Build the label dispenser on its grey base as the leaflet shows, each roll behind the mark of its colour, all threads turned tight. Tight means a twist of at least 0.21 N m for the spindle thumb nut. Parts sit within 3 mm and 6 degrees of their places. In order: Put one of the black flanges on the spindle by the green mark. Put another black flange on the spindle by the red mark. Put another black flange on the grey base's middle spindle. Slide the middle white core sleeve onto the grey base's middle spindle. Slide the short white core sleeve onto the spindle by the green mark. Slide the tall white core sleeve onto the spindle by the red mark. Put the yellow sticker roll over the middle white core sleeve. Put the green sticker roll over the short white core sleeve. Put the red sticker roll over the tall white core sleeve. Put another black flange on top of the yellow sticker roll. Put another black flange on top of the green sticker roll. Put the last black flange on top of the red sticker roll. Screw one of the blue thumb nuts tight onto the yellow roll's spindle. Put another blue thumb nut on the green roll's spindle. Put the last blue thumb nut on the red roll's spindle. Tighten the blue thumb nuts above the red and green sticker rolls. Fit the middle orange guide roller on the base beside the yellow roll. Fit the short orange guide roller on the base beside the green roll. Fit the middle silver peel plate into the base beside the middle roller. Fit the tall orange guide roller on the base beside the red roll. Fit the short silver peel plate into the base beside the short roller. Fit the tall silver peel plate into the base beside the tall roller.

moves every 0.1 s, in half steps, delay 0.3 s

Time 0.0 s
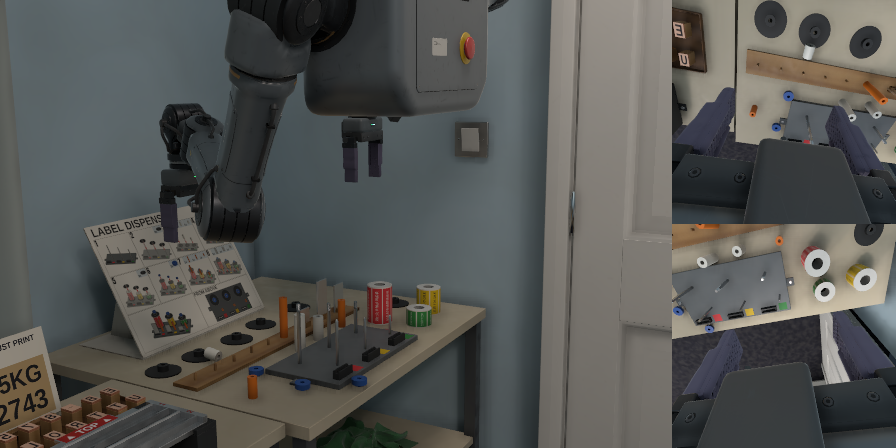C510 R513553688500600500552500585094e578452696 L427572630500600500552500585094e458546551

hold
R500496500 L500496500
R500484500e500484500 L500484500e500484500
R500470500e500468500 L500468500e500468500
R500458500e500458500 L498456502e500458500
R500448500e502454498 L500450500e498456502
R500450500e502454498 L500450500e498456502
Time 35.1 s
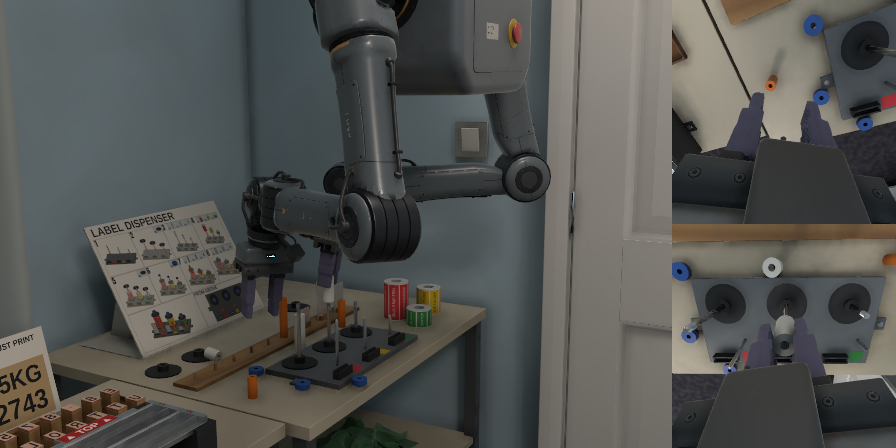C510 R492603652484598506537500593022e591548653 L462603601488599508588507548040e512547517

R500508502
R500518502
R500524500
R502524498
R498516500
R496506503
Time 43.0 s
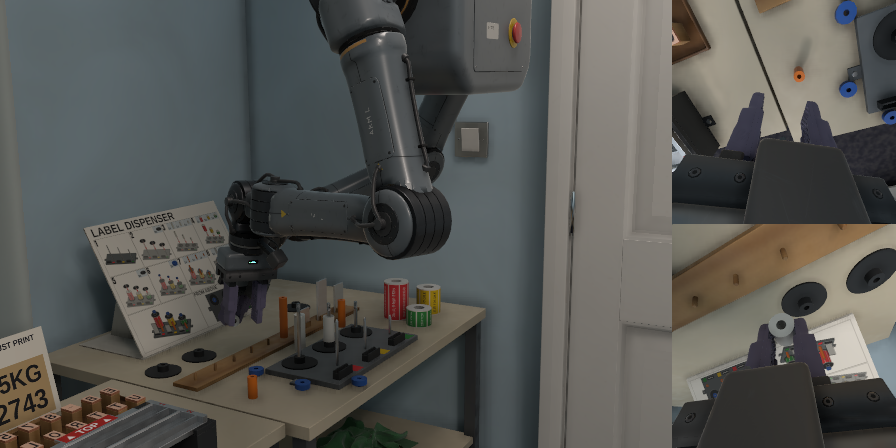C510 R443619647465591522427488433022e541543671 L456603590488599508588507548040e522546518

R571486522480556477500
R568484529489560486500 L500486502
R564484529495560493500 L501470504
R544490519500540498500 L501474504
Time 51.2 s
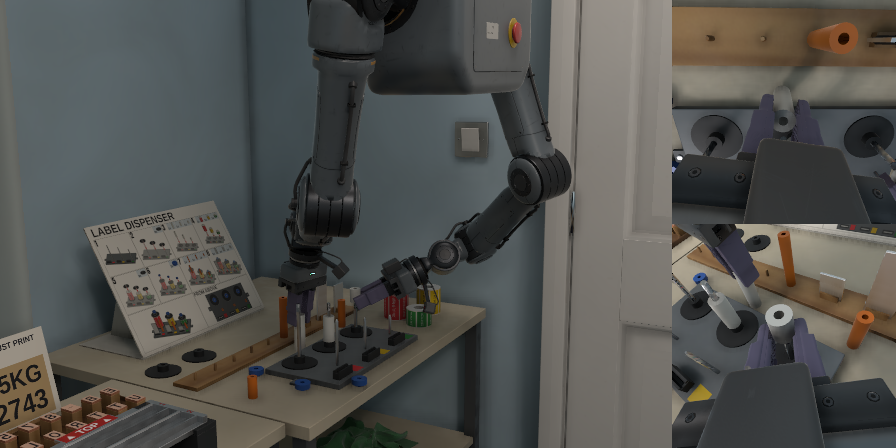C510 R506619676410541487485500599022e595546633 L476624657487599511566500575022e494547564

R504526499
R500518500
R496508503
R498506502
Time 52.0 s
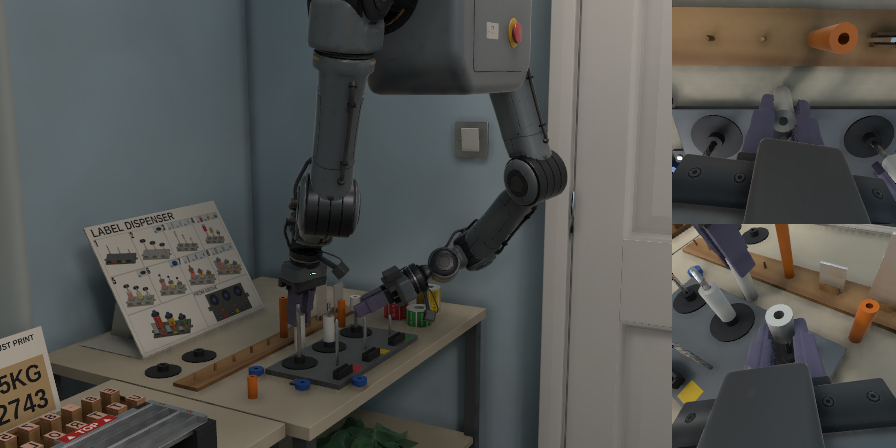C510 R506624676410541487485500599022e593547635 L476624657487599511566500575022e494547564

R502504500501500492508 L500484498
R502510500501500482500 L501466494
R502514500504500475500 L500442478
R502516500505500473500 L501428459
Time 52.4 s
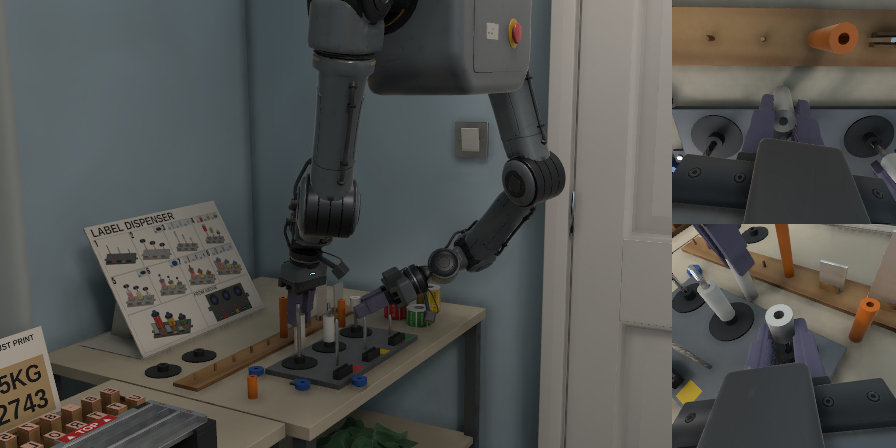C510 R507624676411543487485500599022e593547634 L476623657487599511566500575022e494548564

R502520500505502471500 L503422447
R502520502503502473500 L502422443
R502522500502500479500 L502422441
R500520500501500486500 L502424441500500500500
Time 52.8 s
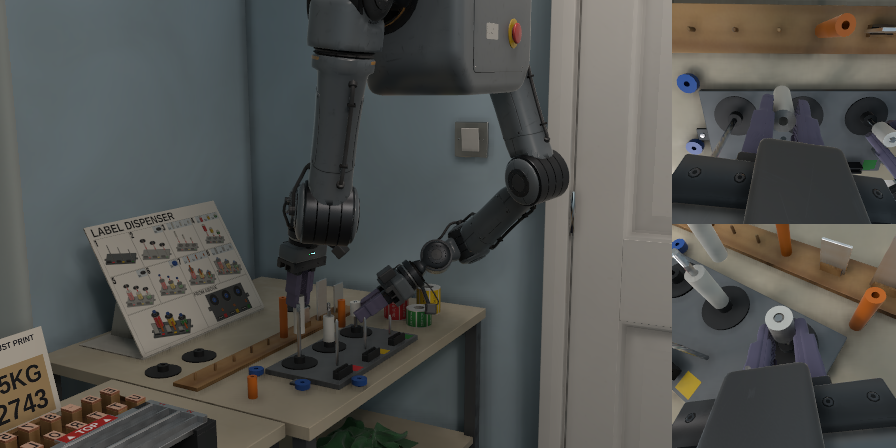C510 R507627676420558488485500599023e593546631 L477611651487598512566500575022e494549557

R500516500501500492500 L502426441
R500512500501500496513 L500432445
R500508500 L499460458
L501494471
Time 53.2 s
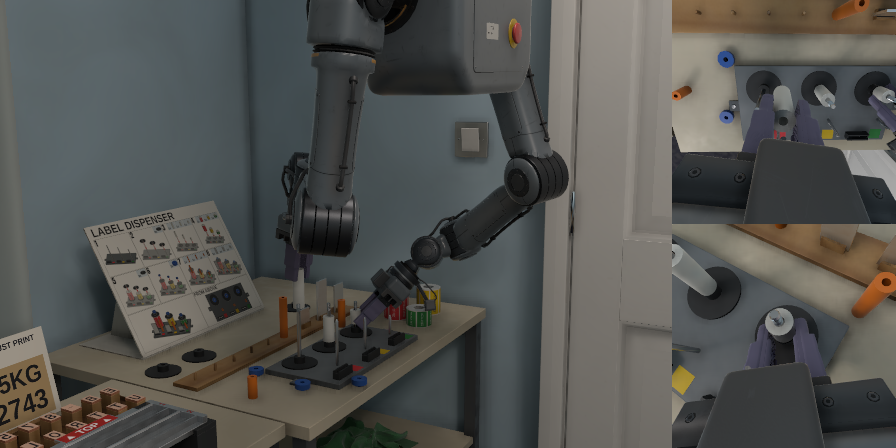C510 R507632676429570489486501599023e592546629 L477591636487598512567500575022e493550540

L501514486
L499520496
L500514500
R500496500
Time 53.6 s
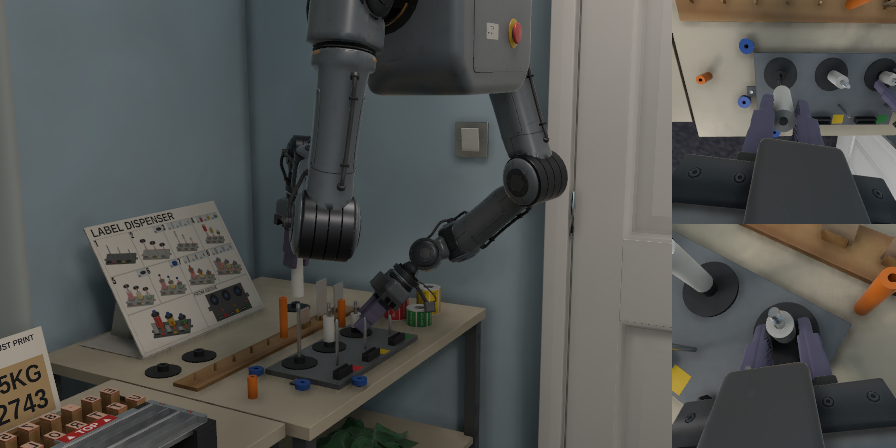C510 R507633676430570490486500599035e592546629 L477587630487598512566500575022e494550535

R500482500 L500502500
R500464502
R505440507501502496500e512490474
R513426516506506489540e514484463
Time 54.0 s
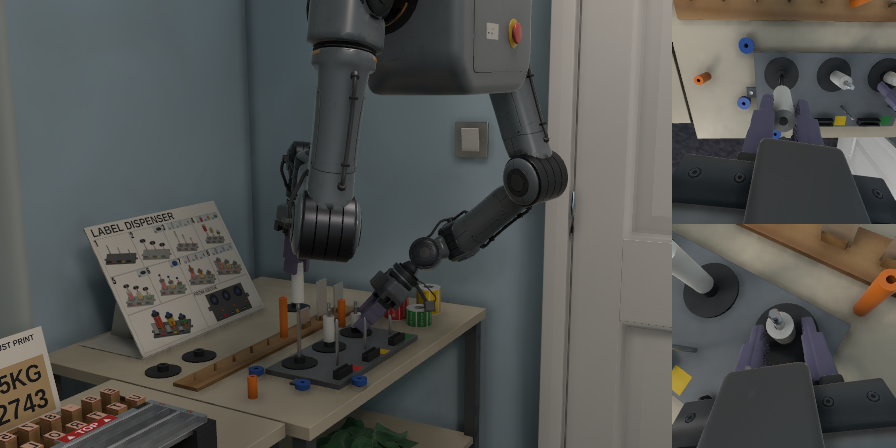C510 R507631676429570490486500599036e592546629 L477590629487598512566500575022e494550534

R528440532514514477540e517482458
R546464551520520466540e513482457
R554480562522524464540
R558486565523526468536e523484482
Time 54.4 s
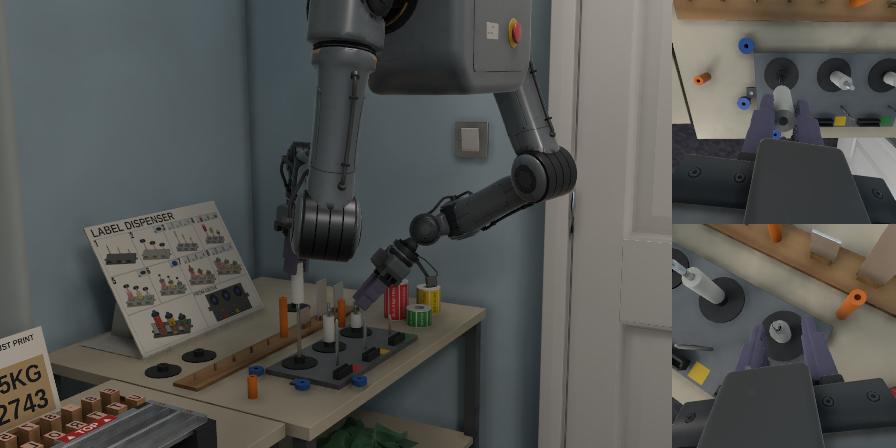C510 R511618680436577498491496599036e596542621 L477590629487598512566500575022e494550534

R563486568516526475500e536488506
R566484572509526482500e525494516
R564484576506526487500e509500517
R564484572503524491500e501506516
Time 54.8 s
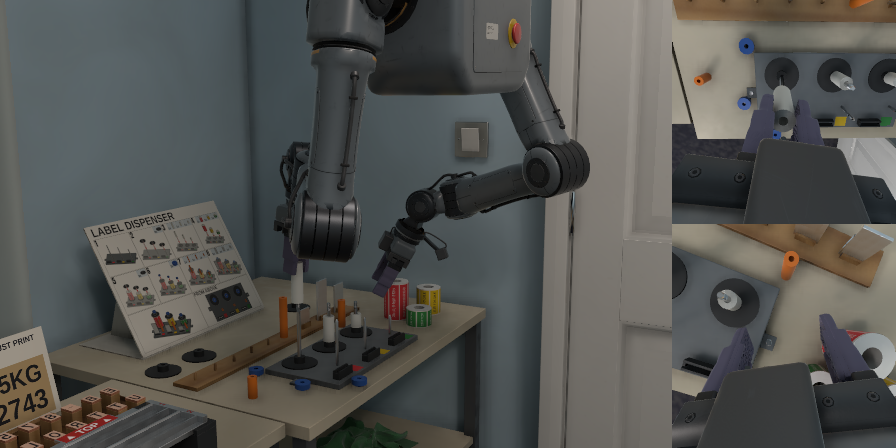C510 R523614693458589519507482598077e600539618 L477590629487598512566500575022e494550534

R564484572498522498500
R562484572493520507500
R557488569485518519500
R551498560480514526500
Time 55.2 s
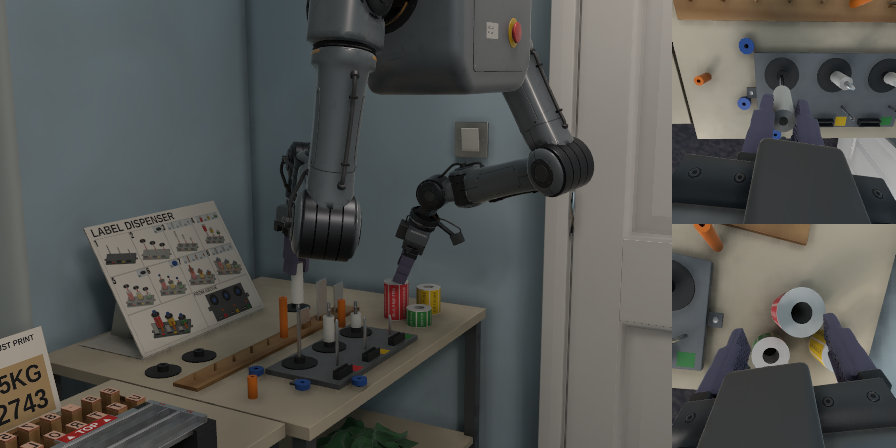C510 R538610710468591528524479595077e601541622 L477590629487598512566500575022e494550534

R538526542482508524500
R525554526487504517500
R510558510491502508500
R502544502
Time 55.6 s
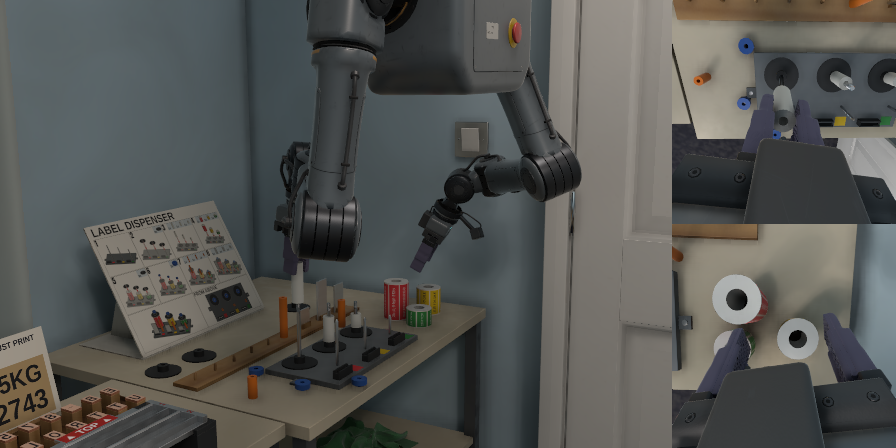C510 R548609722458588522535493593077e600544633 L477590630487598512566500575022e494550534

R500524500
hold
hold
hold
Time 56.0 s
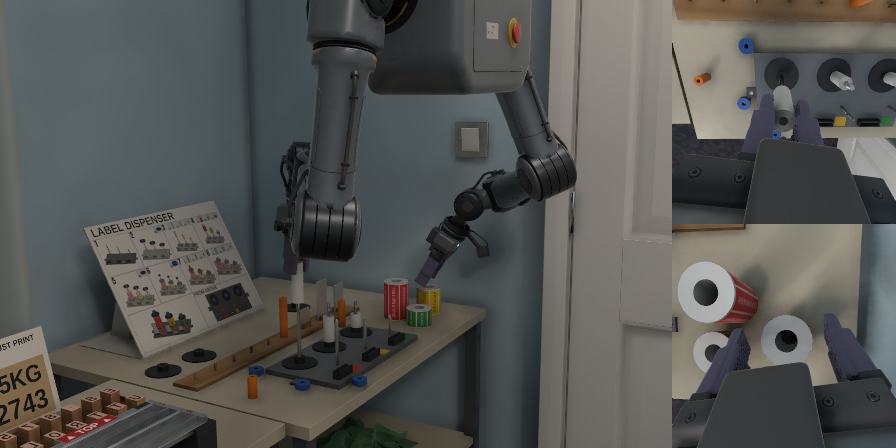C510 R550620724453587518537501593077e600545640 L477590629487598512566500575022e494550534

R500500498 L500508500
L500516500
L502522500
L502524500
L498516500
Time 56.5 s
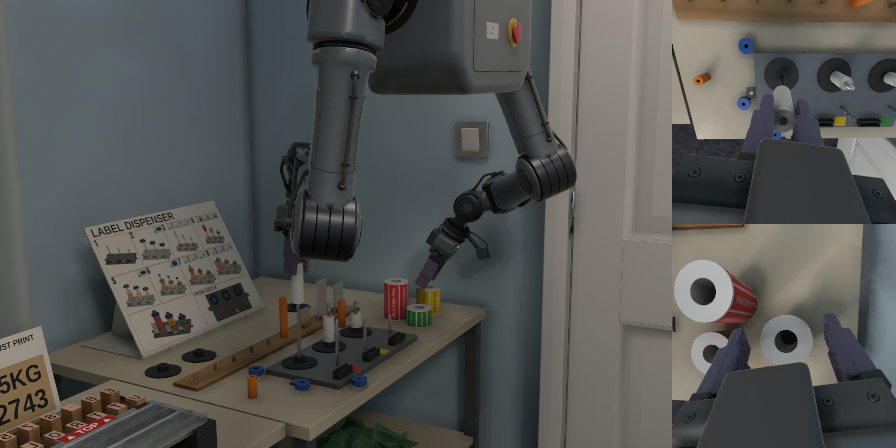C510 R550620724453587518536500593077e600545640 L477591629487598512566500575022e494550534

L496506503
L498506502
L500508500
L500506500
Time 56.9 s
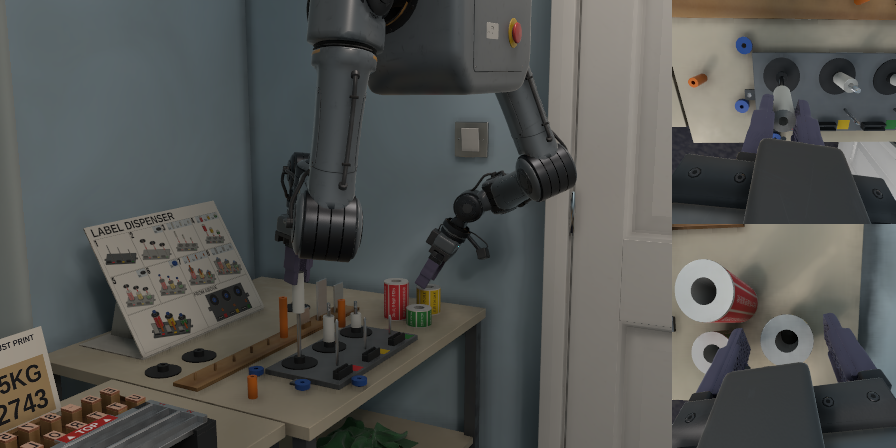C510 R550620724454587518536500593077e600545640 L478595629487598511566500575022e494550534

hold
hold
L500500500
R500504500 L500504500
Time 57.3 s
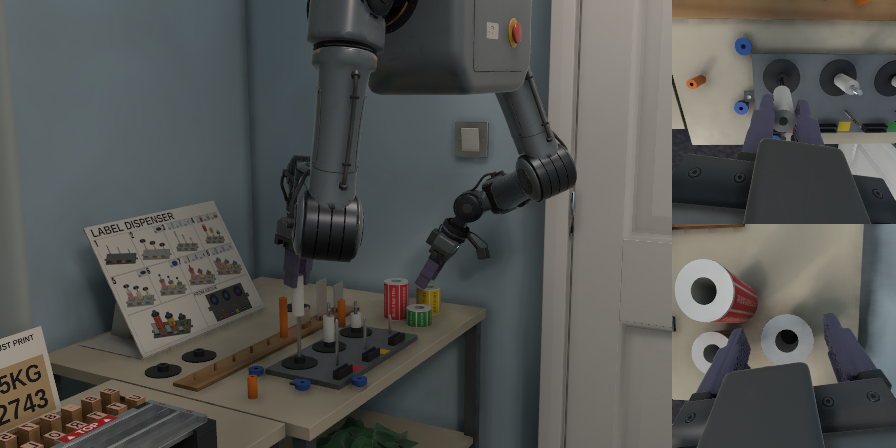C510 R550620724454587518536500593077e600545640 L477596630487598512566500575022e495550534

R500522500 L500522500
R498538500500502500460 L500542500
R498534500500502500460 L500562500
R500522498500500500460 L500576500
R502510500502500500460 L500568500
